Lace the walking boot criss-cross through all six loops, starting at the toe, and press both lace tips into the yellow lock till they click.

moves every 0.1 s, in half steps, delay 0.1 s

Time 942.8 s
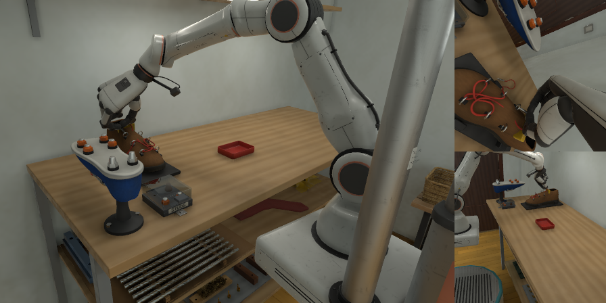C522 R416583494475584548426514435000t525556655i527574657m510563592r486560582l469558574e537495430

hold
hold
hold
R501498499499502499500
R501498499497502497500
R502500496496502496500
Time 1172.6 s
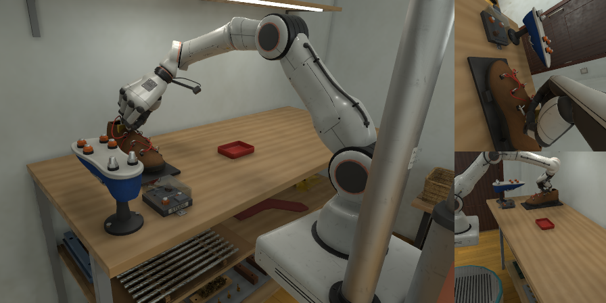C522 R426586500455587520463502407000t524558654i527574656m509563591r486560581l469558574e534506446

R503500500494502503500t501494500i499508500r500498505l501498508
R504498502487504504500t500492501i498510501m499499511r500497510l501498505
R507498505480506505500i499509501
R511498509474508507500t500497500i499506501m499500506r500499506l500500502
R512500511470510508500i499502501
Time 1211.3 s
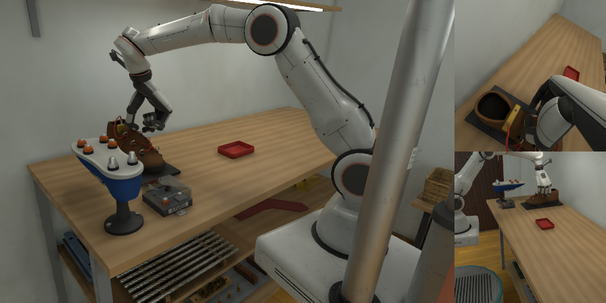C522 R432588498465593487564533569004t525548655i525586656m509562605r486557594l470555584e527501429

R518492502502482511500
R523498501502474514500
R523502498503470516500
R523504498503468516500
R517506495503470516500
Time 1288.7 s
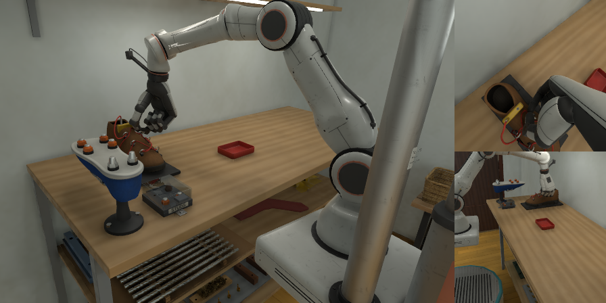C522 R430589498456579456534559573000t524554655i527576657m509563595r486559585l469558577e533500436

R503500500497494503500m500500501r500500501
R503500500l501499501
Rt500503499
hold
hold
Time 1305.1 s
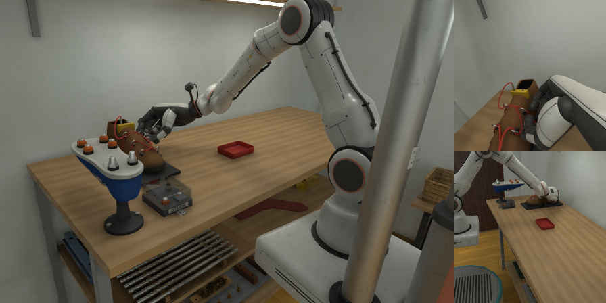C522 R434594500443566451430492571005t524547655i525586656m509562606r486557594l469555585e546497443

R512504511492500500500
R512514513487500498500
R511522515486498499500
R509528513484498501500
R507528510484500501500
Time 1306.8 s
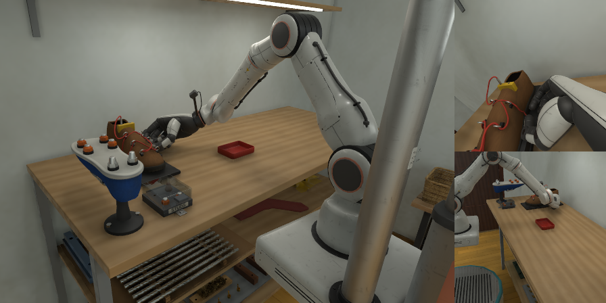C522 R436604503444557440429505570002t525550654i526585656m509562603r486557592l470556583e543505453

R496504493
R496504493499500501500m500500501
R497502494499500501500
R499502496
hold
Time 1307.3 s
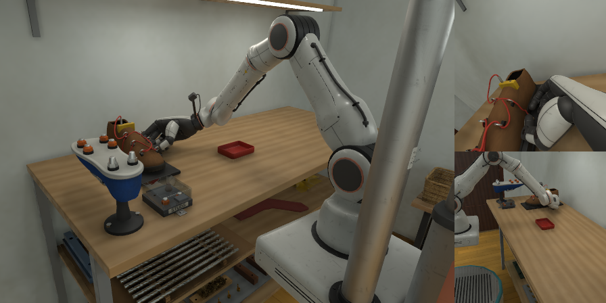C522 R435605501444556439428504570004t525548654i525586656m509562605r486557594l470556585e542506453

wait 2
Rt500505500i501495500
hold
Ri500495500
Rt499504500i500495500
Ri500495500
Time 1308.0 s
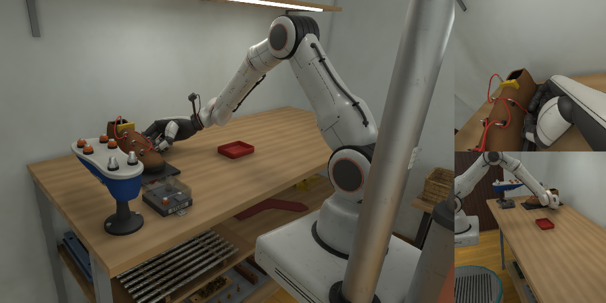C522 R435606501444556439428504570000t525551655i526581657m509562605r486557594l470556585e542506453

Rt499504500i501495500
Rt499505500i501495500
hold
Rt499501499i500498499
Rt499503497i500497498m500500497r500500498l500500498
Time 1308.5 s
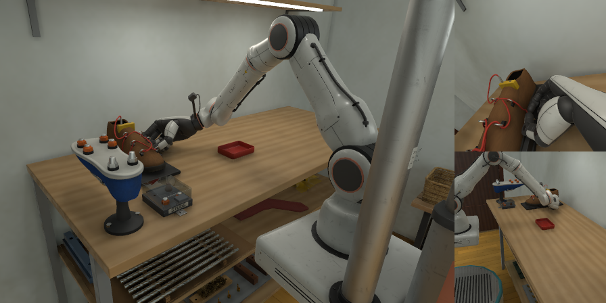C522 R435605501444556439428504570000t526555656i527576658m509562605r486557594l470556585e542506453

R501500499t499504496i500496497m500499495r500500496l501500496
R503498500r500500496l501501496
R506494500t500504498m500500495r500500496l501501496
R507492502m500500495r499500496l501501497
R506488503m500500496r499500496l500501497
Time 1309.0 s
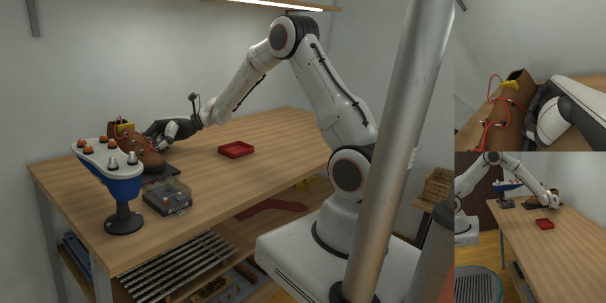C522 R435605501444556439428504570000t525554655i526576657m509561599r486557588l470557579e542506453

R507484505t500503498i501497498m500500496r500501496l500501497
R507482505t500503499m500502498r500502498
R506482503i500498499m500501500l501500500
R504484502i500498499r499501501
R504488502m500500502l500499501
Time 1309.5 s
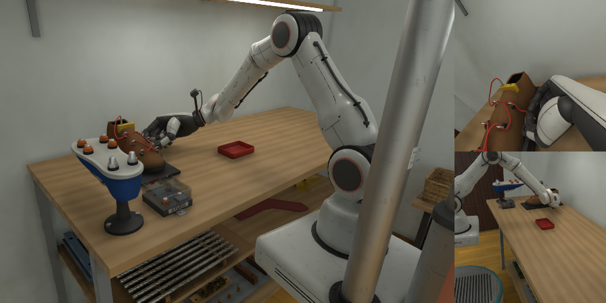C522 R436601503444556439428504570000t525554655i526576657m509562595r486559584l470558576e544504452

hold
R503496500
hold
hold
hold
R501490499501504499500
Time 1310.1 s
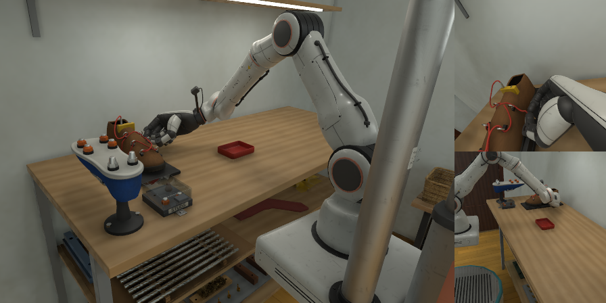C522 R437600503444556439428504570000t525554655i526576657m509562596r485559585l469557577e544504452

R503480497506508497500
R506464495512512495500
R507452496515514492500
R503444494519506491500
R500444492522494488500
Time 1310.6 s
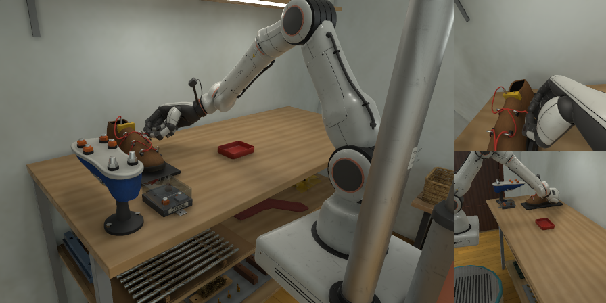C522 R437591503442565451435500576000t525554655i526576657m509562596r485559585l469557577e549495442

R499444490525480488500t501503498
R496444490526470493500t501504498i501497498m500500499
R496450487526466493500i501496498m500500498r500500499l501501499
R497458484524464494500m500501497r500501498l501501498
R497472484524464500500
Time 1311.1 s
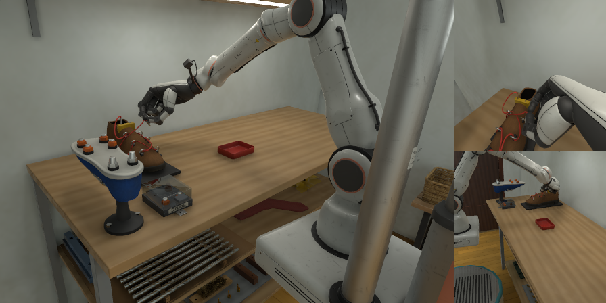C522 R437578500460580456417489555000t525554655i527576657m509563594r486559584l469558576e550492438

R497486484523464501500r500501498
R497492481522462504500m500500499
R497496481521462505500l500501499
R498500480521462505500m500500499r500500499
R498502480521462505500
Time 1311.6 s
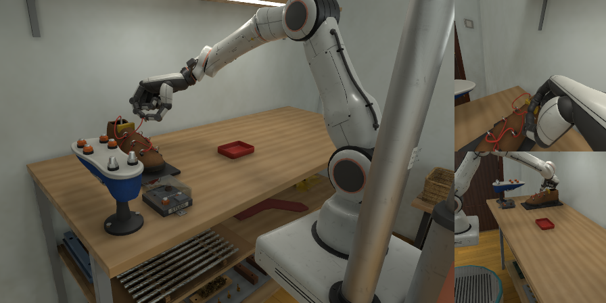C522 R436577496472589463404478519000t525554655i527576657m509563592r486560582l469559574e547495441

R499504482520464507500
R501510483518462508500
R502516485517462509500
R502522485515462511500
R504520486514462509500
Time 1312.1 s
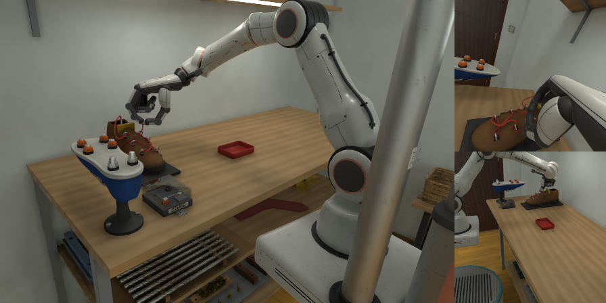C522 R436581492477593471407470480000t525554655i527576657m509563592r486560582l469559574e543500445

R505520487514466509500
R503516489510474508500
R502508493504484504500
R503502497501492501500
hold
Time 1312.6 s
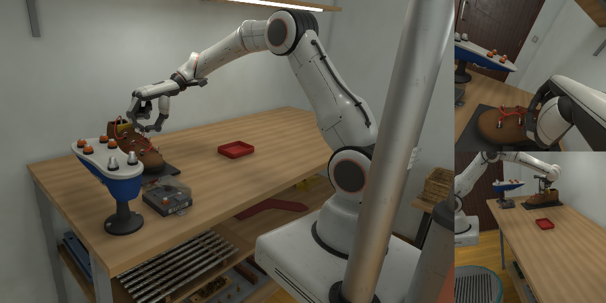C522 R437585490477594474415468458000t525554655i527576657m509563592r486560582l469559574e539504448

Rt501503499i500497499l501499500
Rm500499502r500500501l501499502
R501500499m500499503r500499502
R501502499503500500500r500499503l501499502
R501504499506500500500m500500502l501499502
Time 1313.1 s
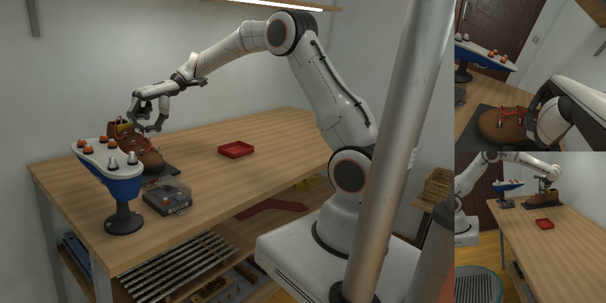C522 R437586490478594475415468458000t525554655i526576657m509562595r486559584l469558576e539504448

R503504500510500502500
R503506500513502505500
R503508500513502505500
R501508501510500505500
R501504501507500505500
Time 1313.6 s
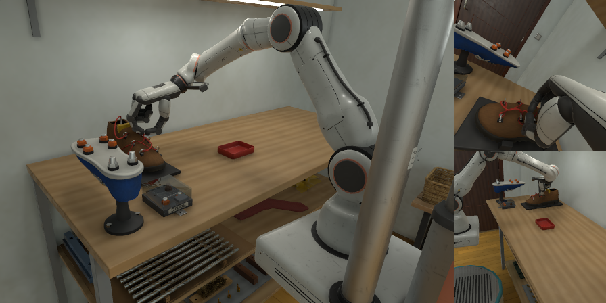C522 R436588491475595484416470456000t526554655i526576657m509562595r486559585l470557578e541501445

R501502501506500503500
hold
R501498499501500501500
hold
hold
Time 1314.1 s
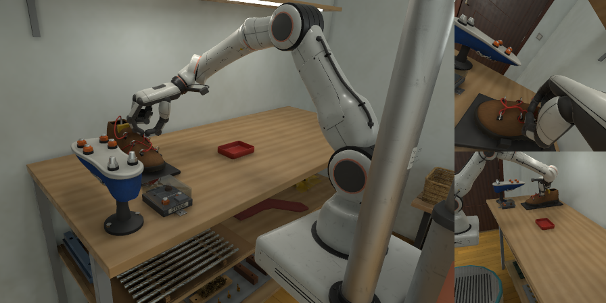C522 R436588491473595486416470455000t526554655i526576657m509562595r486559585l470557578e541500445

R501498501500498500500
R500498500501496501500
R499498501504496502500
R497498503506496503500
R498500504508496506500
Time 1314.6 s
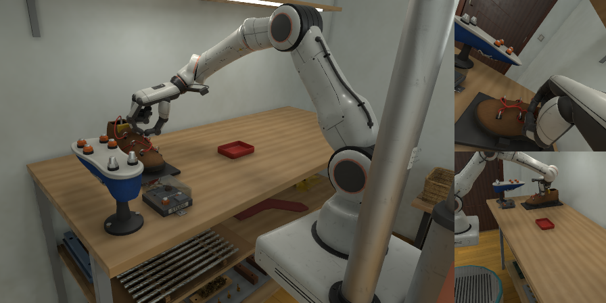C522 R435588492472595488418470451000t526554655i526576657m509562595r486559585l470557578e541501445

R498500504510498508500
R498500504510500508500
R498500504510500508500
R500502503508500506500
R500498503505500506500
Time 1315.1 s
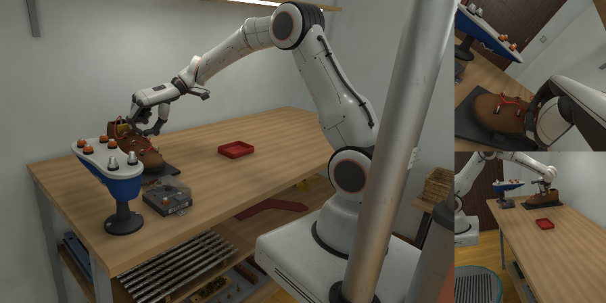C522 R434589493466594496420469448000t526554655i526576657m509562595r486559585l470557578e542499444

hold
hold
hold
R501500499503500503500
R500500500507502507500
R500500503511504512500
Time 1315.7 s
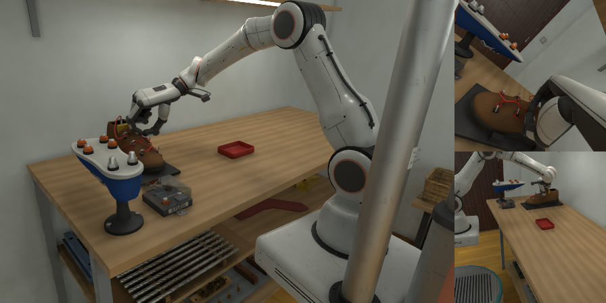C522 R434589494463593498421468447000t526554655i526576657m509562595r486559585l470557578e543498443

R498500504512506516500
R497502503512508519500t499504498
R497502503510508517500i500497499r500500499l500501499
R500502503508508512500t499505497m500501499
R500502503505506509500i501497499m500501498r500501498l500501498
